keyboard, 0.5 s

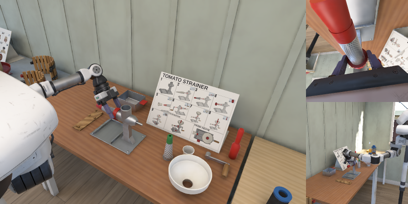R -155 662 856, 48 78 -40, 52 11 84, 58. Base. Camera 814, 2 57 82, 100 -4 0

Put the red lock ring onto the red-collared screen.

> s1 i17 l10 x10
